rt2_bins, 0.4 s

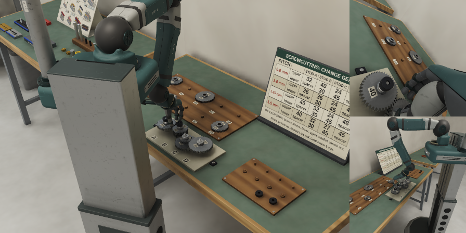R 372 -25 68, 1 -1 -100, 99 -13 1, 31, tips 19 24 124, 23 70 125, 6 70 125. Base. Camera -1077 -696 1173, 75 35 -56, 36 -93 -9

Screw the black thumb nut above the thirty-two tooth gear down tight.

0 127 128 128 128 127 129 171 124 126 128 128 128 128 128 128 128 128 128 128
